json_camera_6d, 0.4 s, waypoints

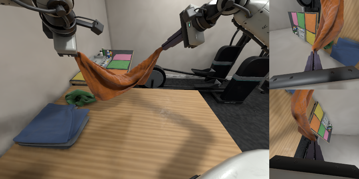R 148 -208 485, -39 9 92, -12 -99 4, 3. L -250 -151 410, -39 9 92, 12 99 -4, 3. Base. Head -26 37. Camera 1356, 0 -80 -61
{"right": {"position": [0.148, -0.208, 0.485], "rotation": [-0.913, 0.094, -0.396, -0.121, -0.992, 0.043], "gripper": 0.003}, "left": {"position": [-0.250, -0.151, 0.410], "rotation": [0.913, -0.096, 0.395, 0.122, 0.992, -0.042], "gripper": 0.003}, "base": [0.000, 0.000, 0.000], "head": [-0.449, 0.650]}

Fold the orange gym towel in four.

{"right": {"position": [0.092, -0.223, 0.484], "rotation": [-0.883, 0.132, -0.450, -0.163, -0.986, 0.030], "gripper": 0.006}, "left": {"position": [-0.311, -0.142, 0.378], "rotation": [0.880, -0.135, 0.455, 0.169, 0.985, -0.035], "gripper": 0.000}, "base": [0.000, 0.000, 0.000], "head": [-0.449, 0.650]}
